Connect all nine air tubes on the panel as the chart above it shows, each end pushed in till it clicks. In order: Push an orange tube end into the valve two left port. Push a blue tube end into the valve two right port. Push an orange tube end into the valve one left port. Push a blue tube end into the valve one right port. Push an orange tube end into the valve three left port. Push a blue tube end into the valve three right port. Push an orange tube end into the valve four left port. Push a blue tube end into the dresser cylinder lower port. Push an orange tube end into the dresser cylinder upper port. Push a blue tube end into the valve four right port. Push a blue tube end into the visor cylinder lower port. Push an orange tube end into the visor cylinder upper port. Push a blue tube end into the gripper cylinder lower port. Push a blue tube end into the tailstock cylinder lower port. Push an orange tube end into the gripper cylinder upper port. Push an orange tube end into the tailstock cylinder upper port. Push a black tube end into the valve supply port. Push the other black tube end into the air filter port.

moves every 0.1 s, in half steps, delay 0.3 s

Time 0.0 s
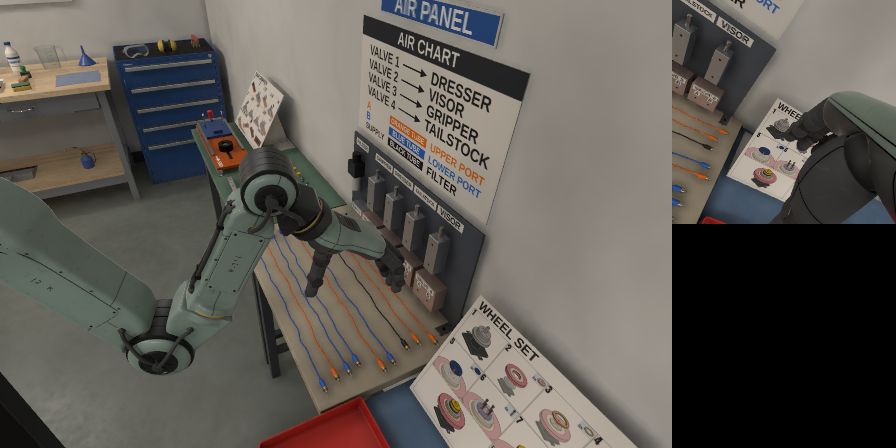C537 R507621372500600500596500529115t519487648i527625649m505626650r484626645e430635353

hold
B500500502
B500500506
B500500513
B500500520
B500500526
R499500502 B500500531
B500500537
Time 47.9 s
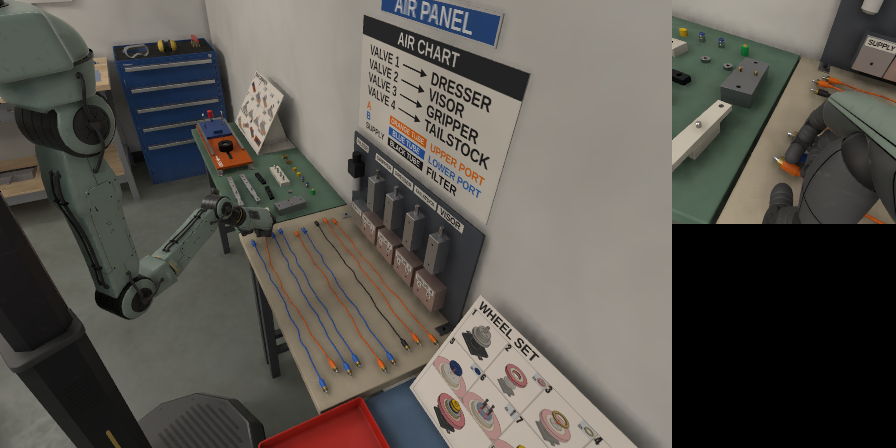C537 R433714524484592536591500541013t522536629i522585635m508553589r487548580e380670410

R507498489500498500500
hold
R501502498
hold
hold
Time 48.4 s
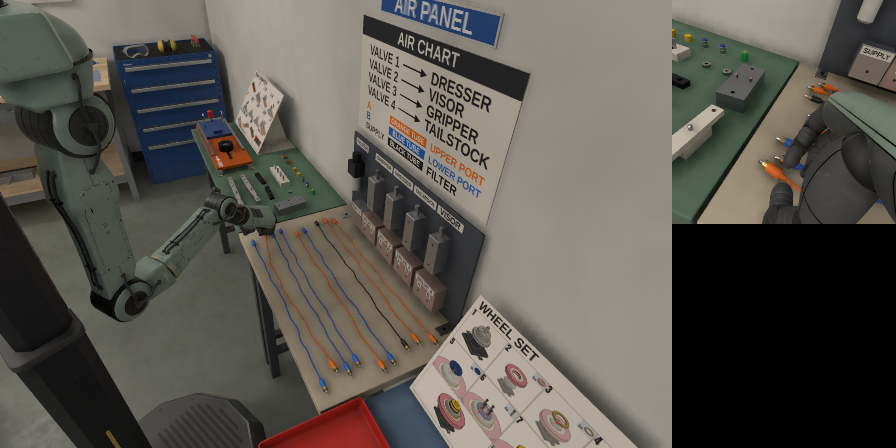C537 R435710520482592535589500546009t522537629i523577630m508553589r487548580e378670408

R507506510501504498500t500498500
R513512521503506495500t500500499i500497499m500500499r500500499
R513516529504508493500t500499500i500499500m499500500r499500500
R513518529503508491500t500501500r499500500
R510520520502506493500i500501500m500500501r500500501
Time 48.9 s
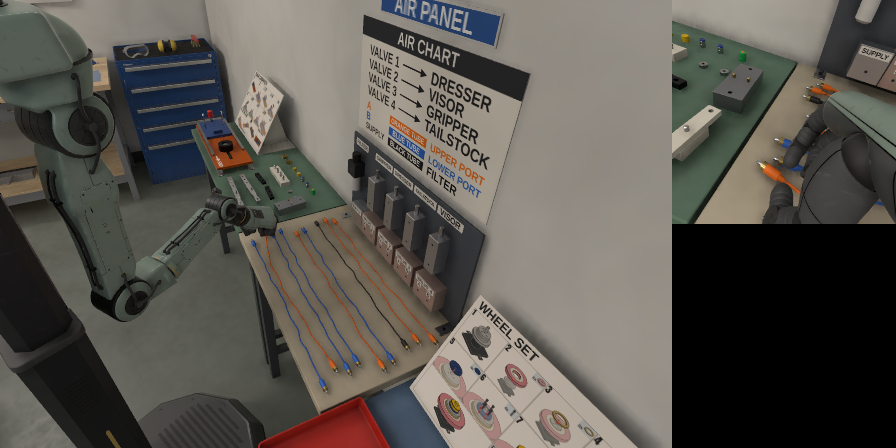C537 R437711521484592536590499544009t522536629i523577630m508553589r487548580e379670408

R504522507i500501500r501500500
R498520501
R495516497
R491508497
R484504496
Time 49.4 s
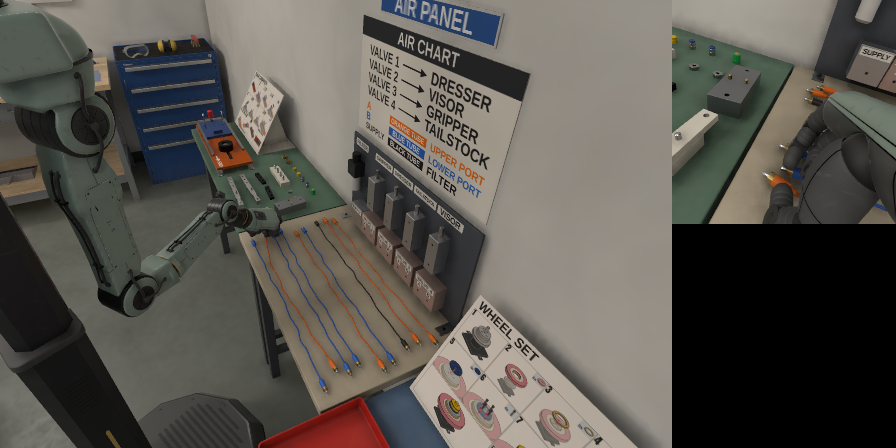C537 R439717526490592538592493540009t522537628i524576630m508552590r487548580e381670412

R482500497
R482500497
R482502497
R484502496501500502500
R489508497499500504500
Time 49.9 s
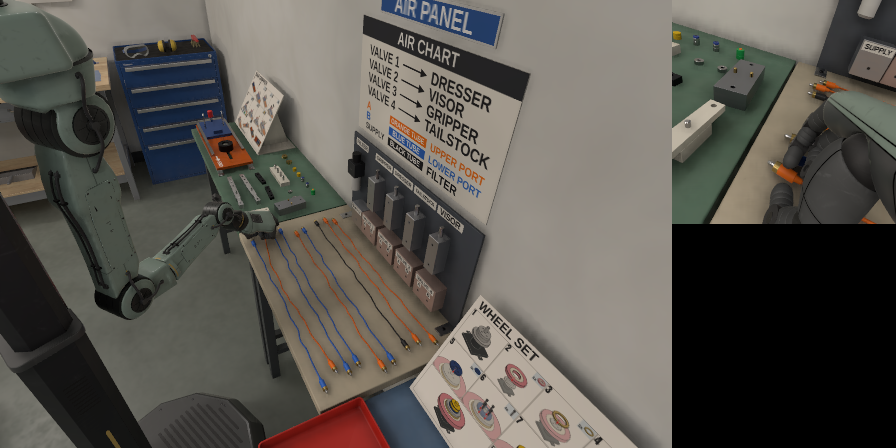C537 R436718526490592538592493540008t522537628i524576630m508552590r487548580e380670410

R494514500496500507500
R496518499495500510500i499501501
R496522499497500509500i499502503
hold
Rt500499500i499503504
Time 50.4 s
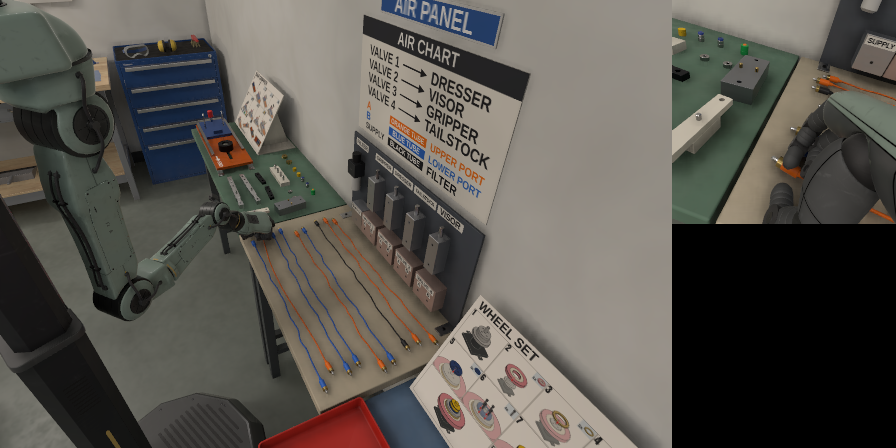C537 R433718525488592537592496539008t522537628i524575628m508552590r487548580e380670409

Rt500499500i498505505
Ri498506506
R499522498i498507506
Ri498508507
Ri497509507
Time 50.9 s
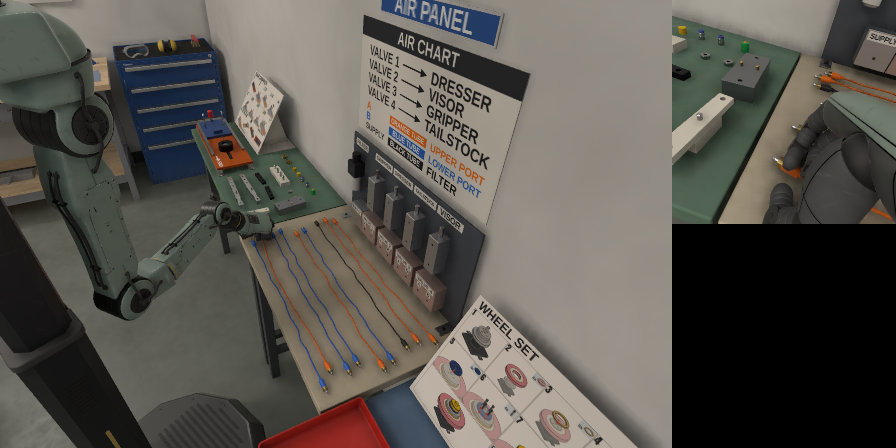C537 R432718525486592538592498539007t522536628i524573627m508552590r487548580e380670409

Ri497510508
R499520498i497511508
R499516498
Ri497511506
R498518499
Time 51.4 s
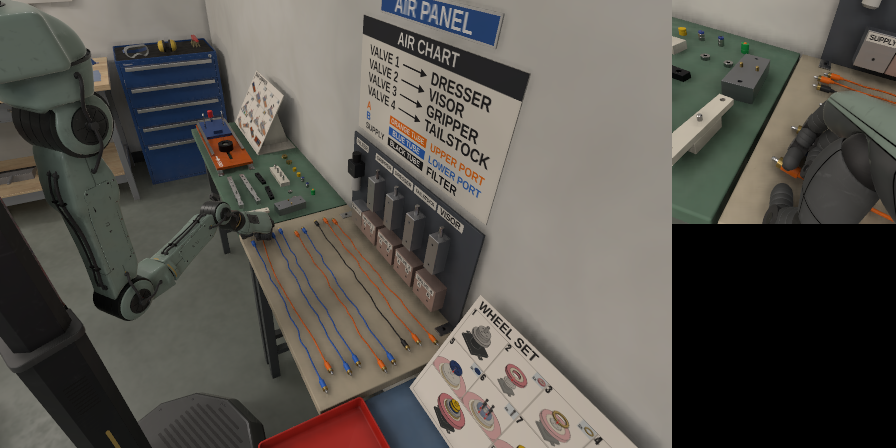C537 R432718525486592538592498539008t522536628i524574630m508552590r487548580e380670409

hold
Ri498509505
hold
R500520500t500501500i499504503
R500524500t500502500i500499500m500500499
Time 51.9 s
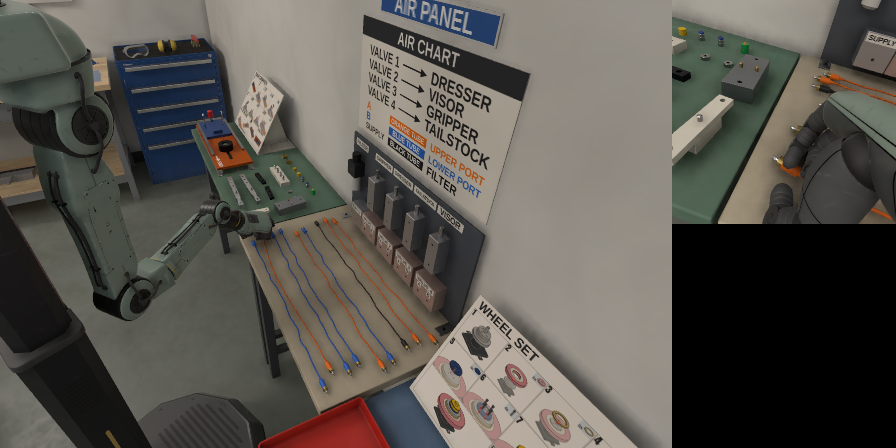C537 R432718525486592538592498539009t522536628i523577631m508553590r487548580e380670409

R500528500t501504499i501496499m500500497r500501497
Rt501505498i501495499m500499496r500500496
Rt501505498i500496500m500500496
R497520497t499498501i498505503m500500503r500500503
R499516498497500503500t499496502i498509505m500500503
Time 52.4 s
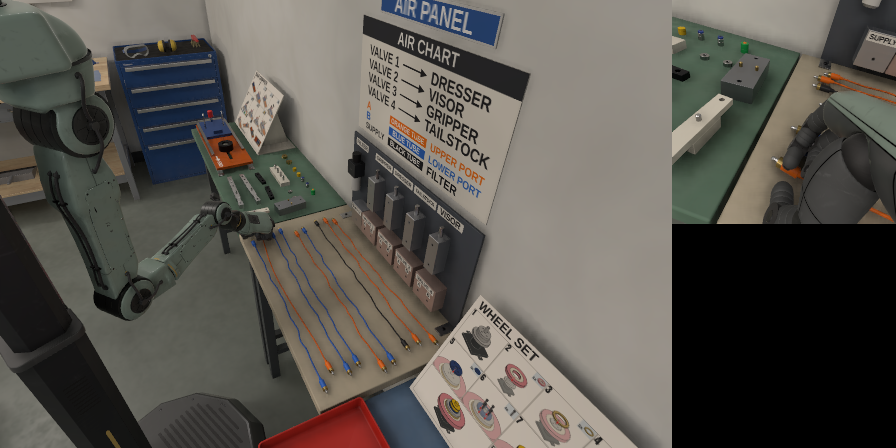C537 R432719525486592538592498540002t523540628i525569626m508552587r487549577e380670409

Ri497510506
Ri498510506m500500501
Ri497510506
Ri497511507
Rt500502500i497512509
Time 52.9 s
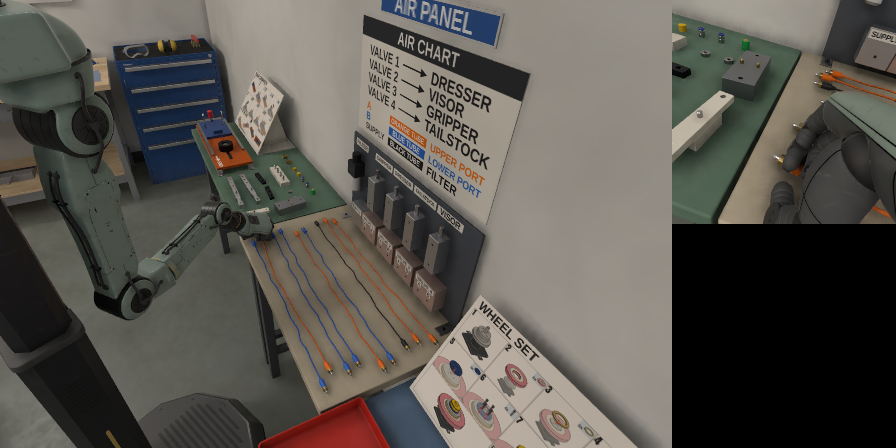C537 R432719525485592537592499540004t522538629i525570626m508552589r487549580e380670410

Rt500505500i498503506
Rt500506500i499501504
Rt500505500i499499503
Rt500504500i499499503
Rt500503500i499500504
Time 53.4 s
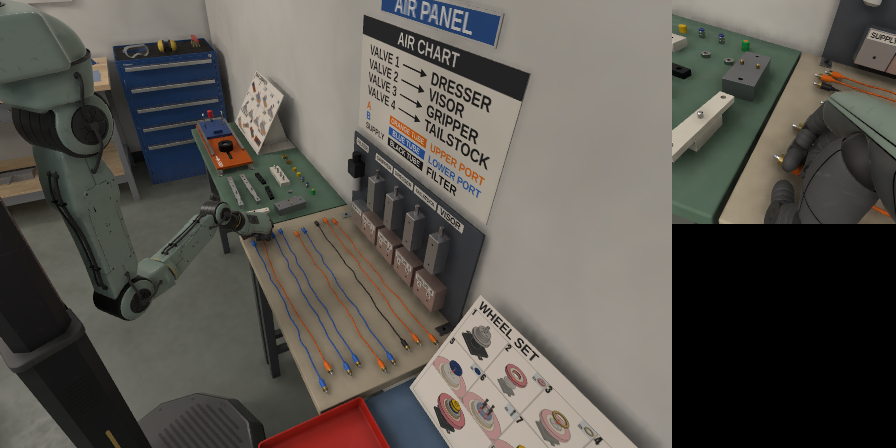C537 R432719525486592537592498540001t522541629i525570628m508552589r487549580e380670409

R497518497t500504500i499500504
Rt500504500i499500504
Rt500504500i499500504
Ri499499503
Rt501502498i500502502r500500499
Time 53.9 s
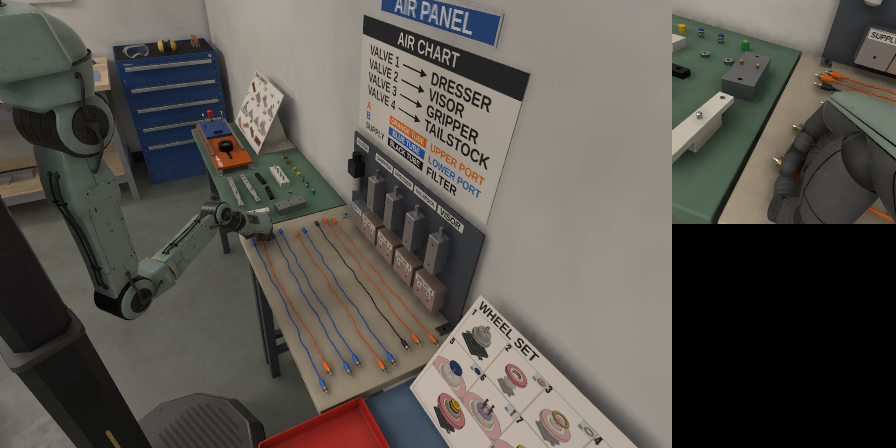C537 R432719525486592537592498540000t522547629i525564627m508552589r487549580e380670410

Rt501504497i500502501m500500497r500500497
Ri500502502m500500496r500500496
Ri499501502m500500497
Rt500502499i499503503
Rt500496499i498508503m500500501r500500501
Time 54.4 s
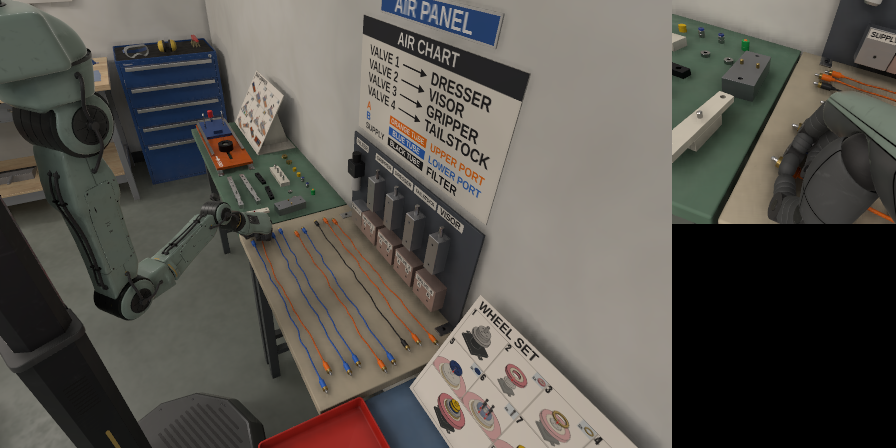C537 R432719525485592537592499540000t522547629i526563627m508552587r487549578e380670409

Rt500491500i498513503m500500503r500500503
Rt500490500r500500504
Ri497513505m500500503
Ri497512506
Ri497511506
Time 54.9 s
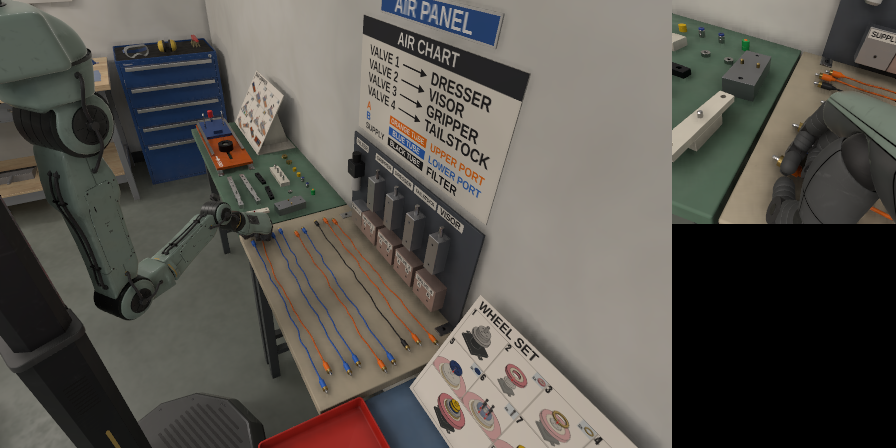C537 R432719525485592537592499540001t522540629i525568626m508552588r487549579e380670409

R501518498i497512506
R502516499i497513507
R502510499i497513507
R504502499i497514508
R504492499
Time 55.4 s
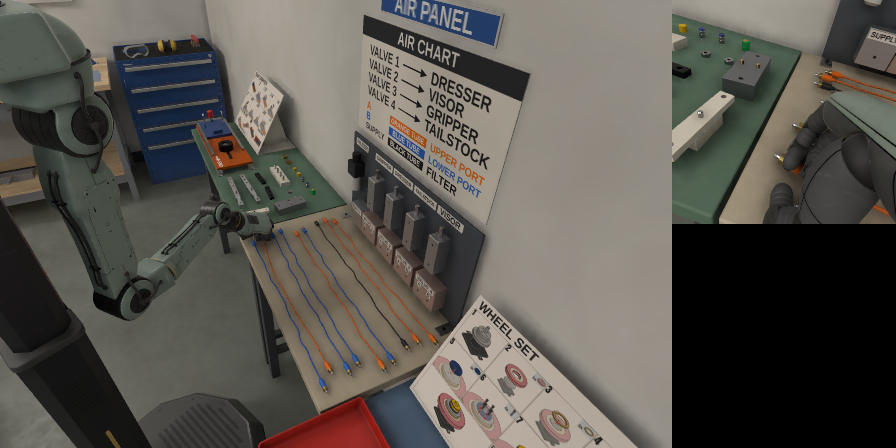C537 R432719525486592537592498540006t522537629i524572627m508552590r487549580e380670409

R502482501499498502500i499503502
R502476499i501495498
R503474495500496500500i501491496
R505476488500494500500i501492496
R510478484500494500500i501496498
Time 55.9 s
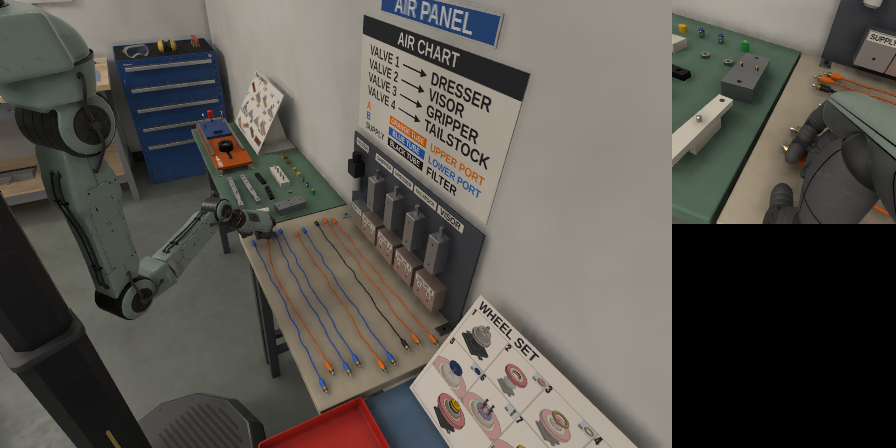C537 R432715525484592536592500540013t522536629i522584634m508552590r487549580e380670410

R513482481500494500500
R511490482500494500500
R507496488500496500500
R502500493
R501502498
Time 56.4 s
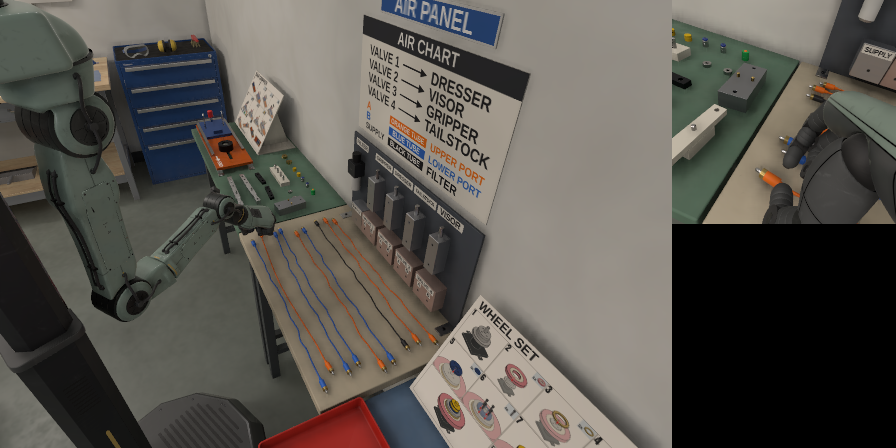C537 R434710521482592535589500545009t522537629i524576631m508552590r487549580e379670408

hold
R502500499
hold
hold
hold
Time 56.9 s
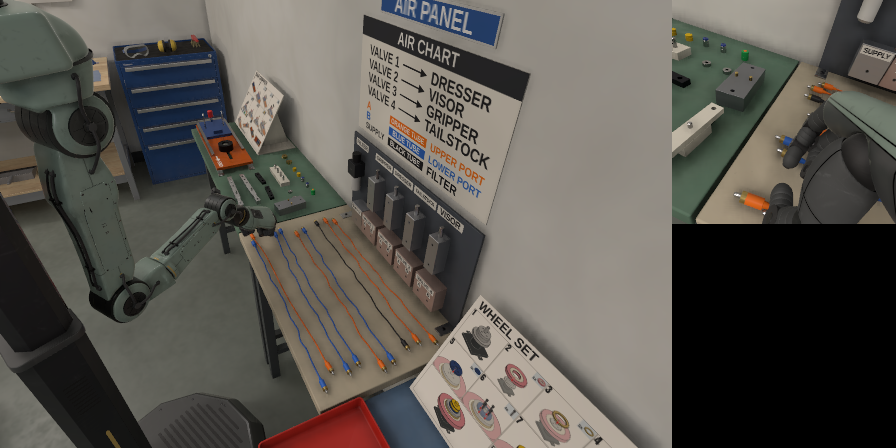C537 R435710520482592535589500546009t522537629i524576631m508552590r487549580e378670408

hold
hold
R498502501
R491510505500496500500
R481518508500492500500
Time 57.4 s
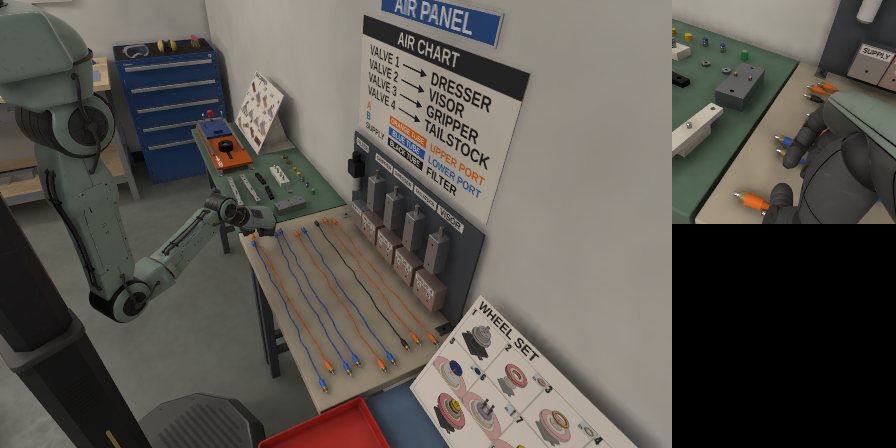C537 R435710519482592535589500546009t522537629i524576631m508552590r487549580e378670408

R474522512500492500500
R472524513500490500500
R481526508
R493522504
R496520501
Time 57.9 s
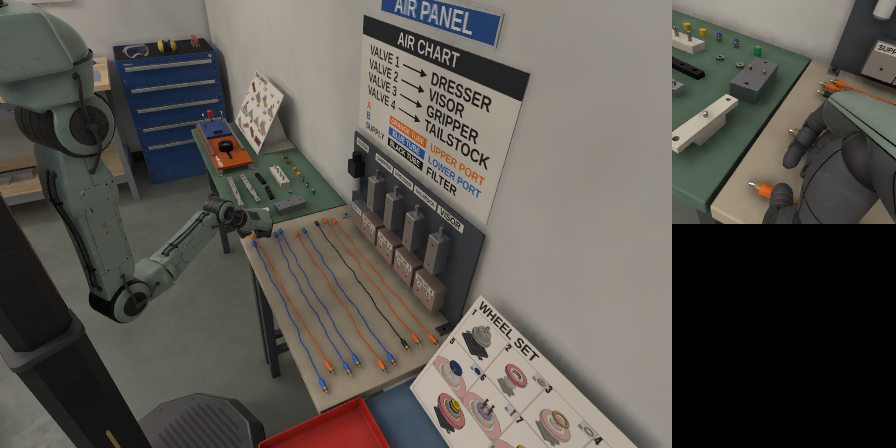C537 R431714521480592534586500551009t522537629i524576631m508552590r487549580e378669407

R498518501
R498516501500498500500
R500514500
hold
hold
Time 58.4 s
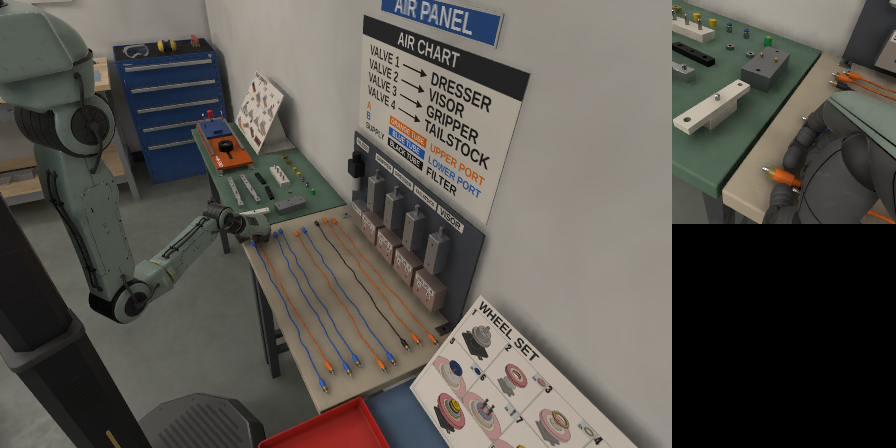C537 R429720522479592533585500553009t522537629i524576631m508552590r487549580e378669407

Rt500499500
Rt500500499i500498499m500500499r500500499
Rt500503499i501495498m500500497r500500496
Rt500506498i501493497m500499496
Ri501494498m500500496r500500496
Rt500505499i500496499m500500496r500500497
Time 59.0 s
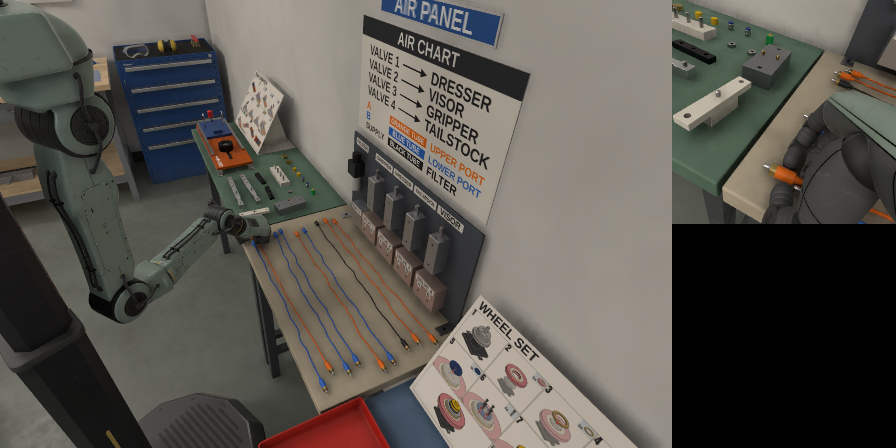C537 R429721522479592533585500553007t523537627i524574629m508552589r487549578e378669407

Rt500502500i500498500m500500496r500500497
Rt500500501i500500501m500500496r500500497
Ri500499501m500500496r500501497
Rt500501501r500501497
Rt500502500i500498500m500501498
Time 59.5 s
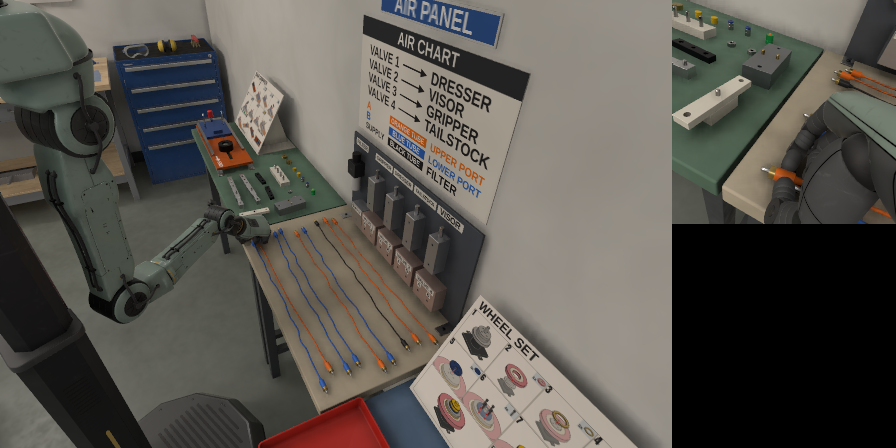C537 R429721522479592533585500553000t523542627i525569628m508552582r487549573e378669407

Ri500497499m500501498r499501498
Rt500503499m500501498
Rt500504499i501496499m500501498r500501498
Ri501496498
Rt500505499i501495498m500501499r500501499
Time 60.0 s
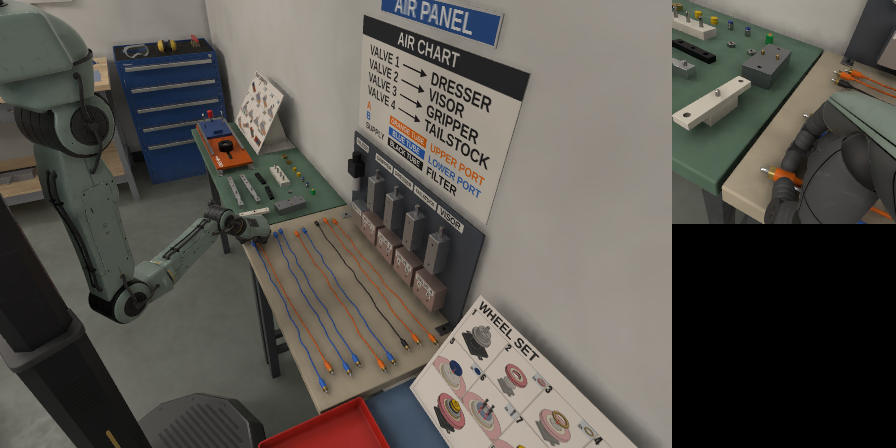C537 R429721522479592533585500553000t523542627i525569629m508553578r486550569e378669407

hold
Rt500506498i501494498
hold
hold
hold
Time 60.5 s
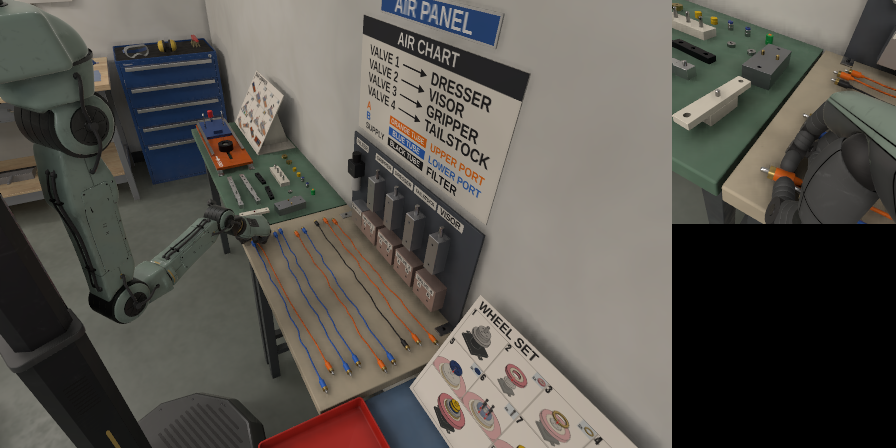C537 R429721522479592533585500553000t523543627i525569629m508554576r486552567e378669407

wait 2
R502496499500502500500
R504488501500504500500
R505474503500504500500t501505498
R507464502500506500500t501502499i500497498
R511456501499512498500t501502500i500498499m500500501r500500501
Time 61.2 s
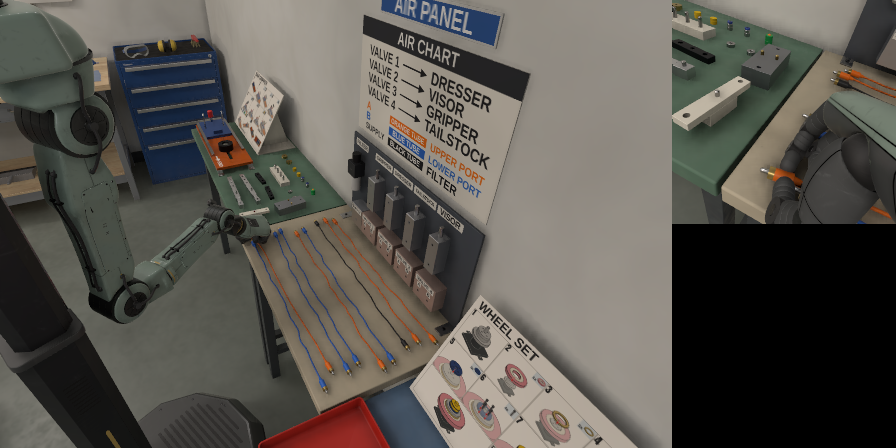C537 R429720522480592533585500552000t522543628i525568630m508554576r486552567e378669407

R513450500499518498500r500499501
R518444497499524498500t500503499i500497499m500499502r500499502
R524440495497528497500t500504498m500499501r500500501
R527438494497530497500i501495498m500500499r500500499
R533438492497532497500t501505498i501495497
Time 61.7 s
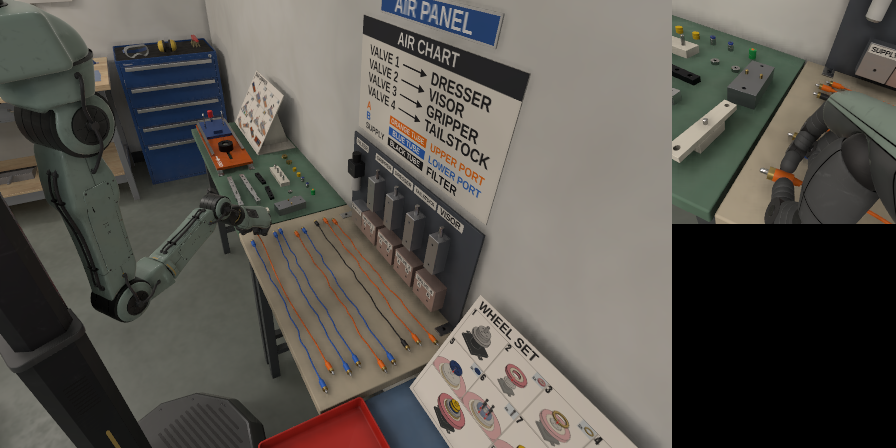C537 R432709522485592535591499542000t523542629i524569630m508554577r486551568e380670408

R538440488497534497500t501506498i501494497r500500499
R542442485497534497500t501506497
R545448482497534497500
R549454481496534495500t501507497i501493496m500500499
R552460480496534495500
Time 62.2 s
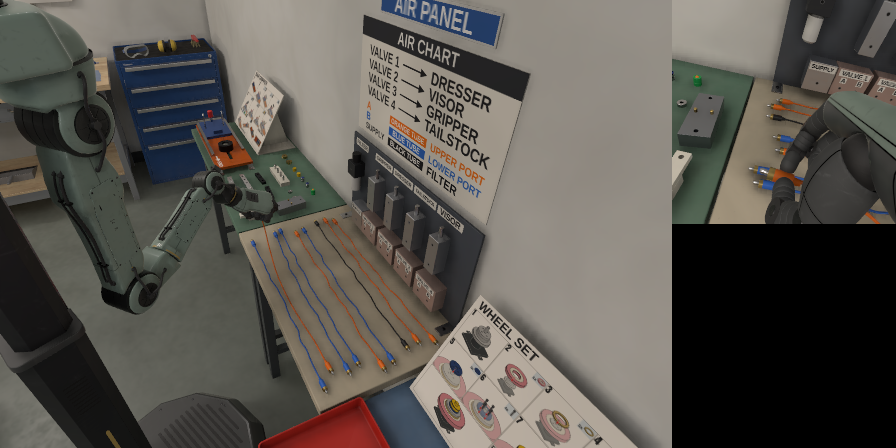C537 R440694520497593536599497516000t522543628i525568630m508554576r486551568e382670415

R554466477497532497500
R558472476497532497500
R559476474497534497500
R561482473496534495500
R561488473496532495500
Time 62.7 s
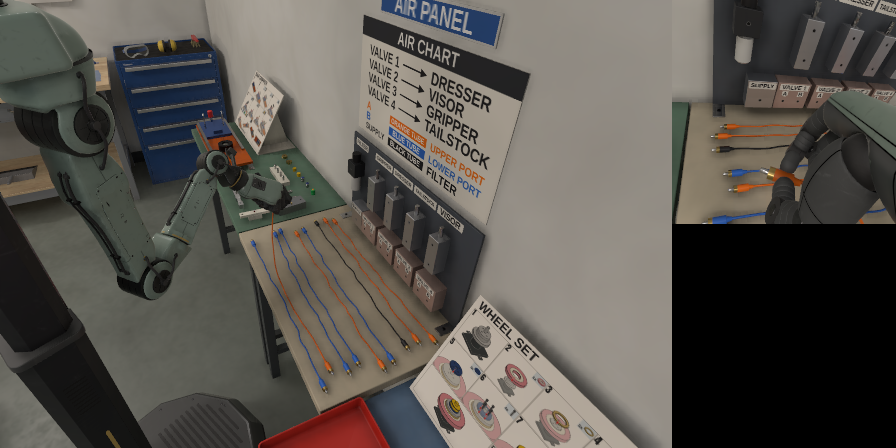C537 R456680513512593533598494481000t523543628i525568630m508554575r486551568e388669427

R563494473497532497500
R565496472497534497500
R564502470496534495500
R563508473496532495500
R561512473497532497500
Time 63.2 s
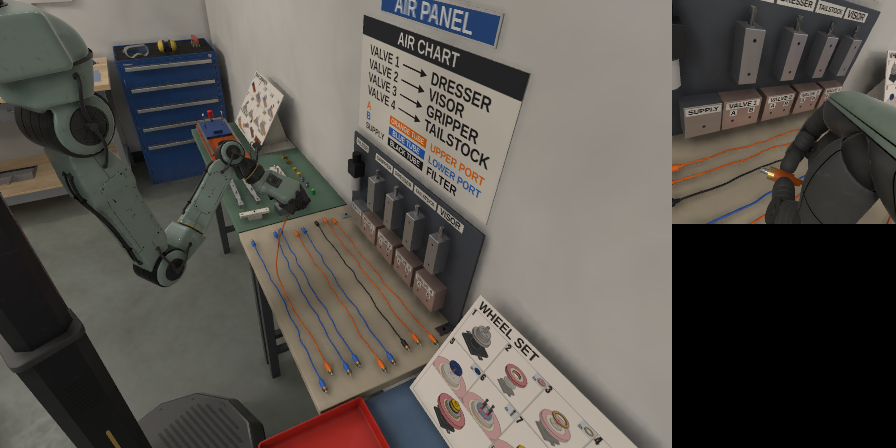C537 R472677506523594527589491455000t523543628i525568630m508554575r486551568e393668435

R561516475499534496500
R561522475498534494500
R560526476496534495500
R558528478497534497500
R553530482499530496500
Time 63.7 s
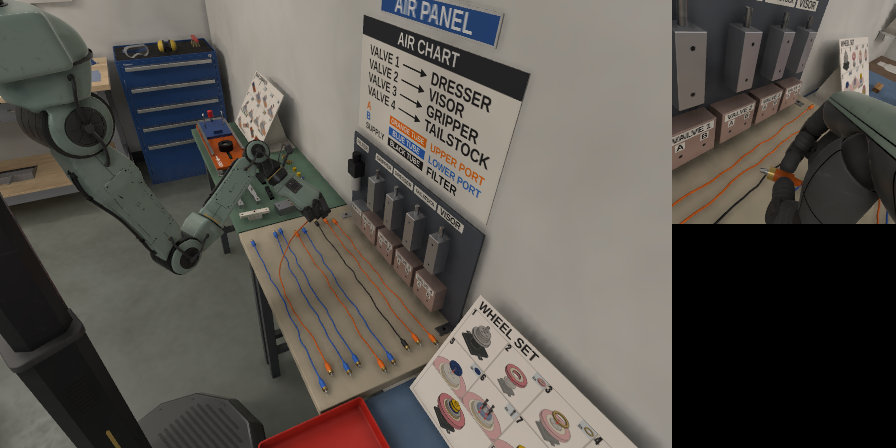C537 R490679498533593516569487429000t523543628i525568630m508554575r486551568e401665443

R540526488499524496500
R527518492499516498500
R513508496499508498500
Rt501506498i501494497r500501499
Rt501503499i501496498
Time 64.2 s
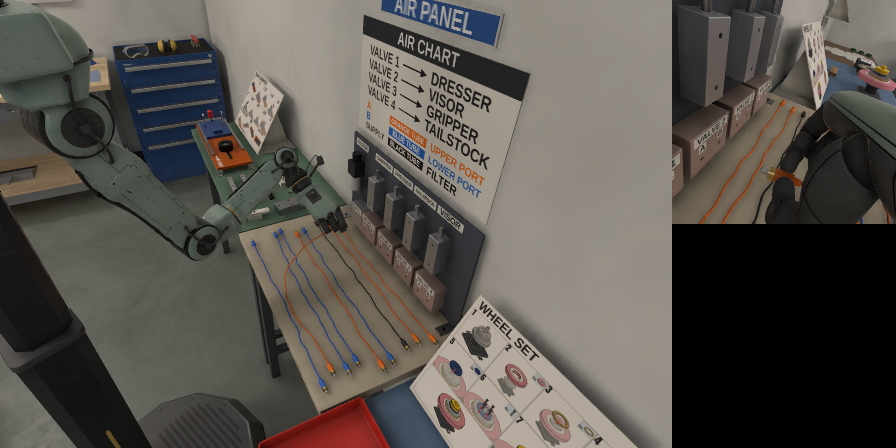C537 R505687492539592503545483412000t523543628i525568630m508554575r486551568e411660451

Rm500500501r500500501
Rm500500502
Rr500499502
Rt500503499m500500502
hold
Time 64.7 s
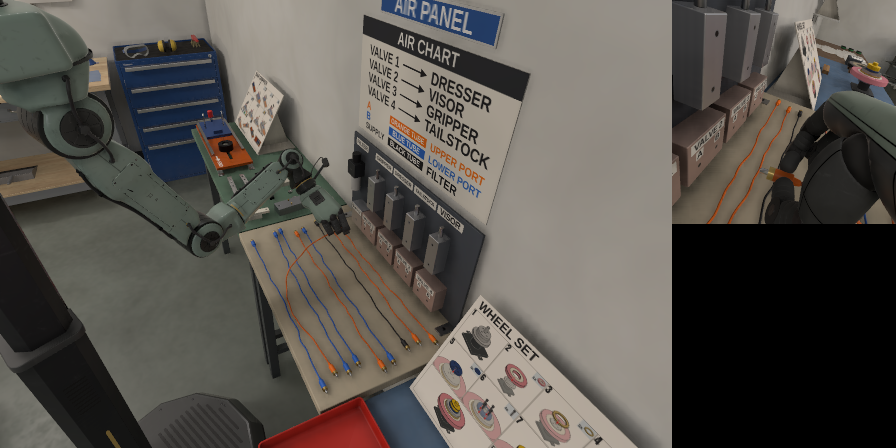C537 R506688492540592501542483411000t523542628i525568630m508554576r486552567e413659452

hold
hold
hold
R508508500
R520520496
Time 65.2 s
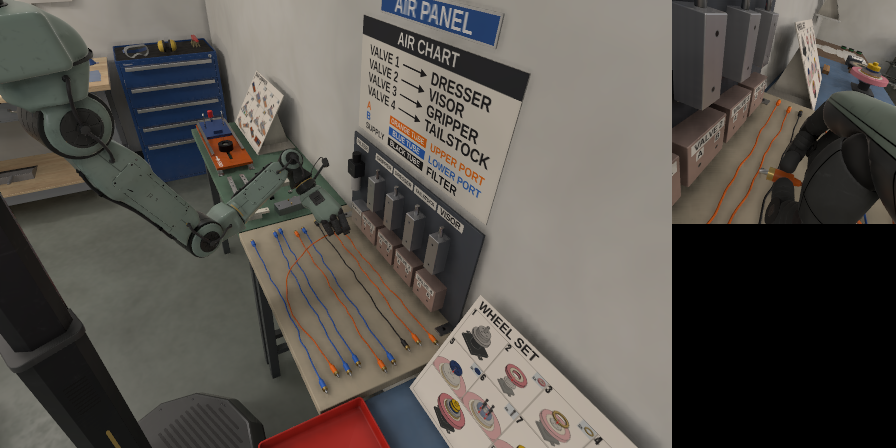C537 R506688492540592501542483411000t523542629i525568630m508554578r486551569e413659452

R536534493
R545546491r500500501
R548554492
R546556492500500500500t501505498m500500499r500500499
R536552495i501495498
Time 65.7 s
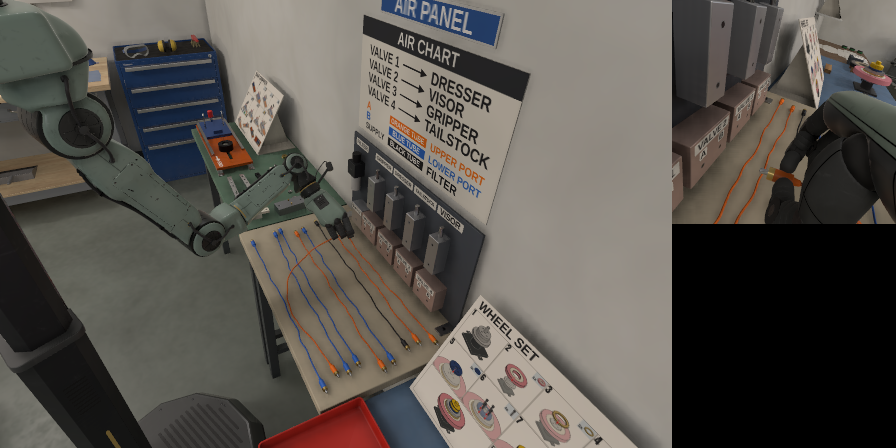C537 R511692491540592501542483411000t523542629i525568630m508554578r486551569e415658452

R529544498t501506497i501494497m500500498r500501498
R518532499t501507497
R512518498i501493496
R506508500
R500502500t501505498i501495497
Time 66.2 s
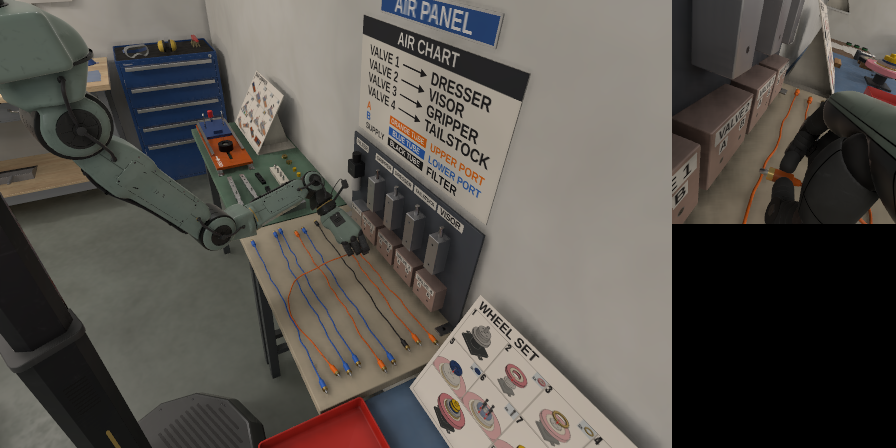C537 R522708489540592501542483411000t523543628i525568630m508554577r486552568e422654454

Rt501503499i501497498
Rm500500501r500499501
R501500502500502500500i500496498m500500502
R507502504497506497500t501507497i501493496
R516502510496508493500t501508497i501492496m500500499
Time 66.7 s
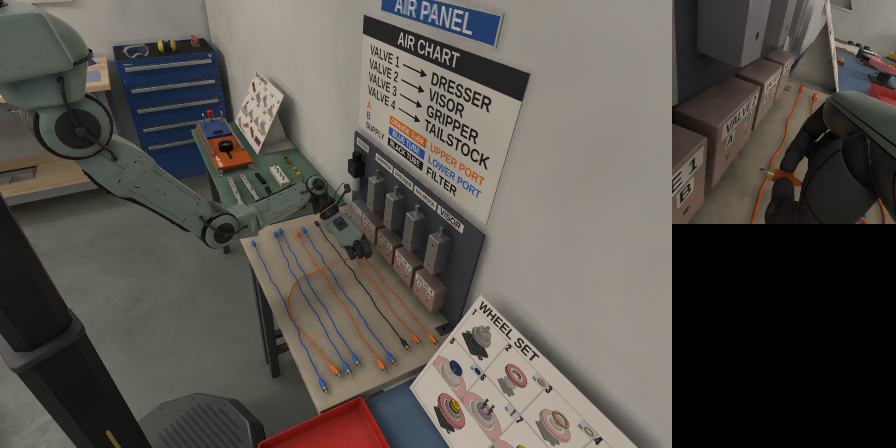C537 R524710489540592501542483411000t523542629i525568630m508554576r486552568e423654455

R521500515493510490500r500501499
R522502516493512490500
R519500513496508493500t501508496i502491495
R513498509499504496500
R510498505t501507497i502492496
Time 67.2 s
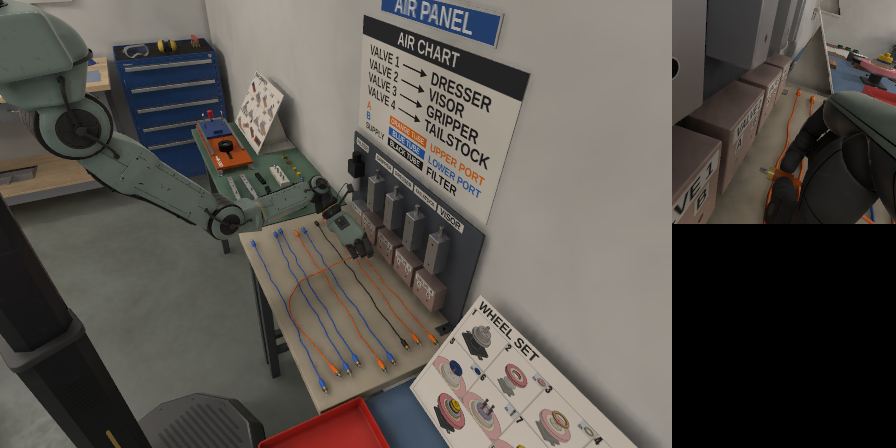C537 R527710491545589494534477409000t523543629i524568630m508554577r486552568e429646463

R507498504
R507500504
R507502504
R509500503
R507498504
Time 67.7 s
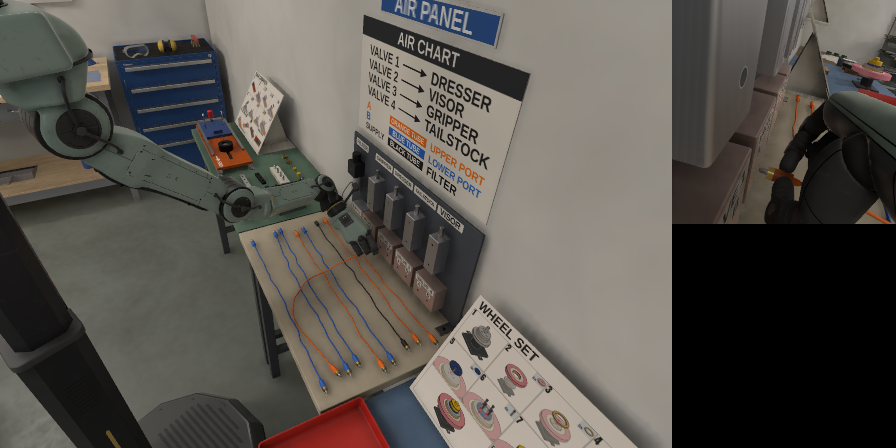C537 R531710493547588492531475408000t523543629i525568630m508554576r486552568e433641467

R507498504t501508496i501491495
R511498503t502510495i501489494
R514498504t502512494i502488493
R517496507t503514494i503487492
R519496507t504515493i503485491
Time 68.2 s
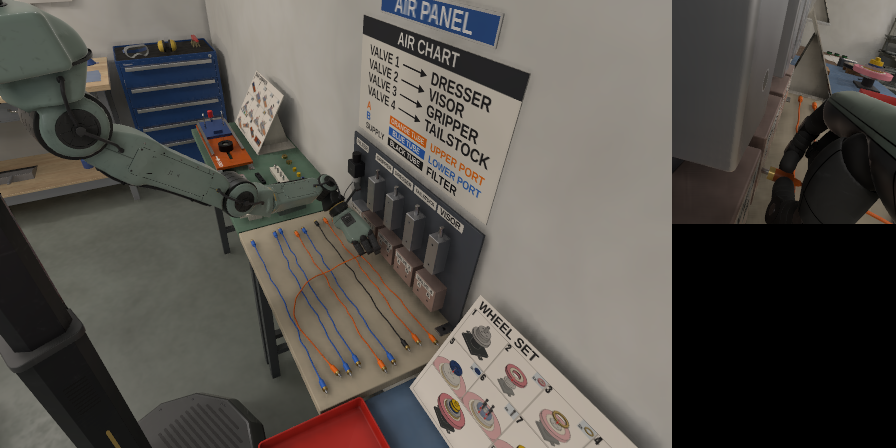C537 R532710494547588492531475408000t522543628i525568630m508554576r486552568e435639468

R519496509500500500500t505516492i501483489
R517496507
hold
R509496503t506516491i503484490
R504496501
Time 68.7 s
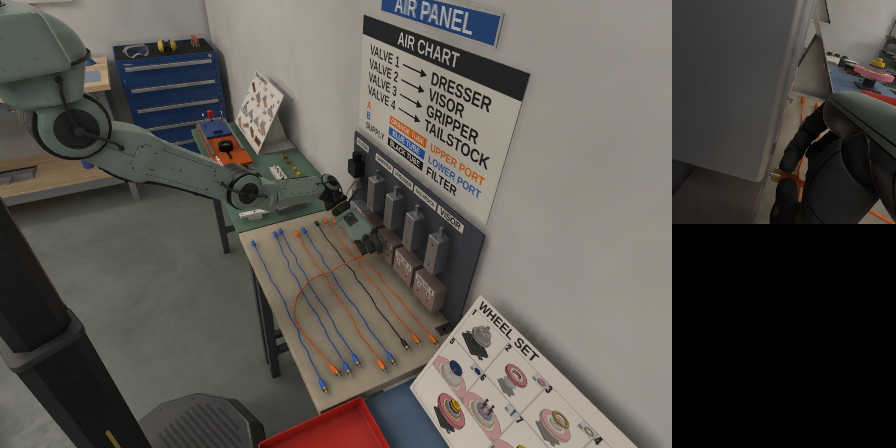C537 R534710494547588491531474408000t519544628i525568631m508554576r486552568e439633472

hold
R504498501
hold
hold
R502494501
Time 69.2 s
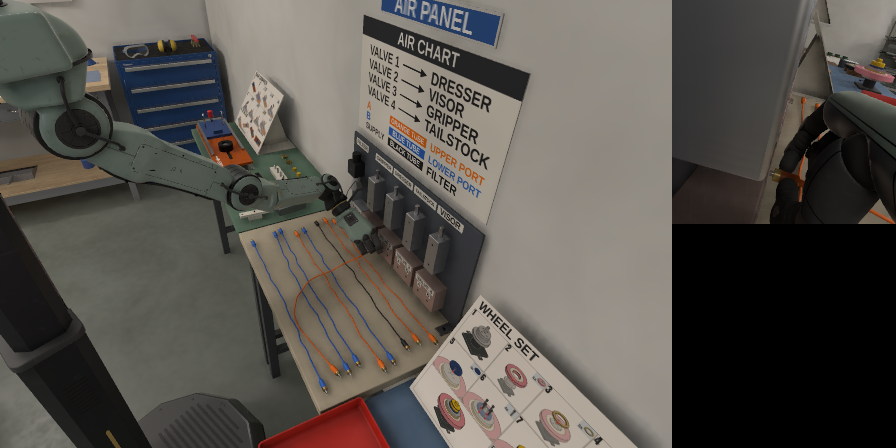C537 R534710494547588491531474408000t519544628i525568631m508554576r486552568e438636470

R502492499
R504494501
R509494502
R512494505
R515494508
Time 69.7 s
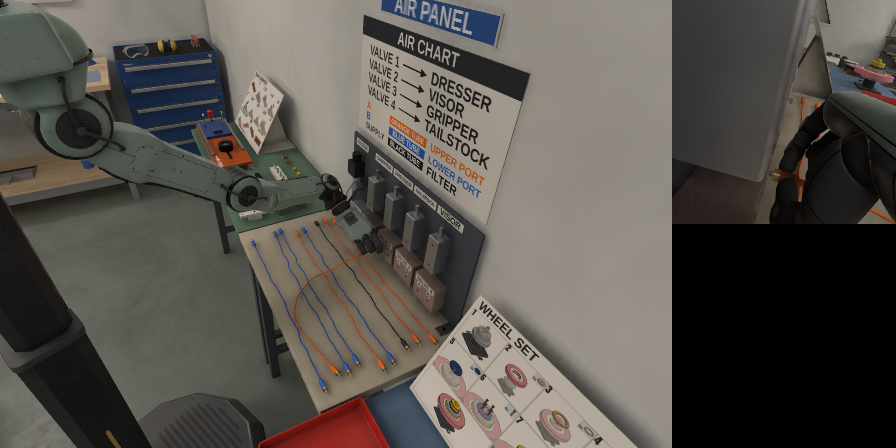C537 R534710494547588491531474408000t519544628i525568631m508554576r486552568e437636470

R519494507
R521492506
R516494504
R515494502
hold
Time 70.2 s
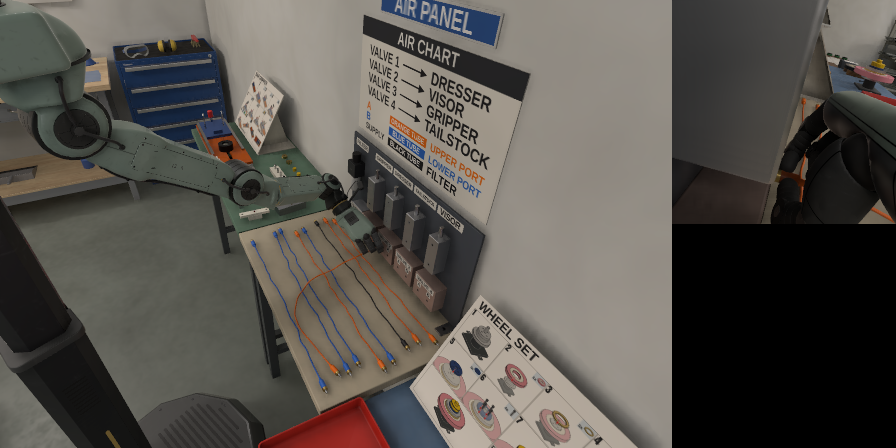C537 R535710495547588491531474409000t518544628i525568631m508554576r486552568e440631473

R513496502
R509496502
R506496500
R504496499
hold
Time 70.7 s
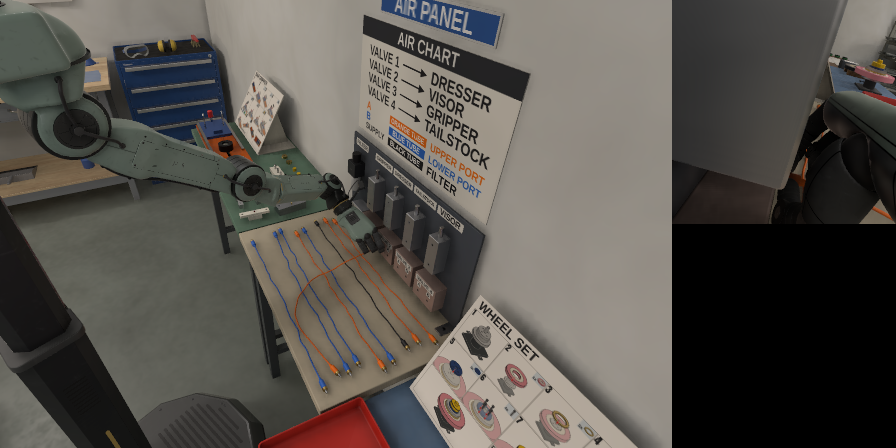C537 R535710495547588491531474408000t518544627i525568631m508554576r486552568e441631473

hold
R504496501t505512494i502488493
Rt501504498i500496498
Rt500499500i499500500
Ri500501500
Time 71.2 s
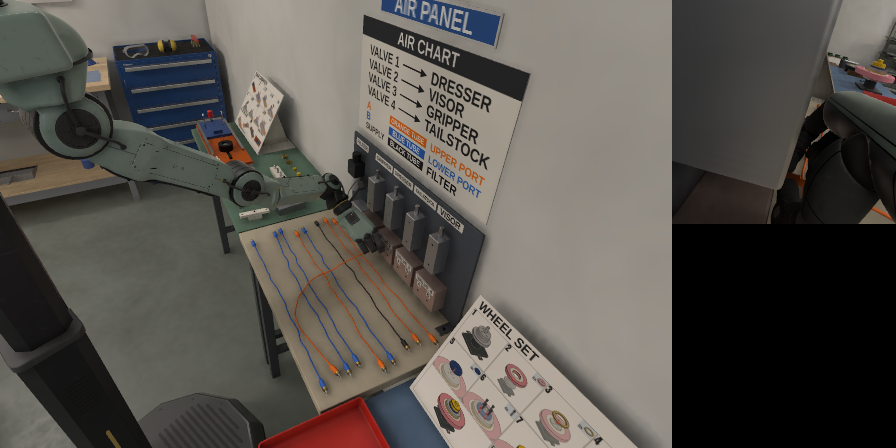C537 R535710495547588491531474408000t518544628i526568631m508554576r486552568e439633472

Rt500499500i500501500
R502500499t500499500i500502500
Rt500497500i499504500
Rt502492502i499508500m500499504r500499503
Rt504493501m500500507r500499506
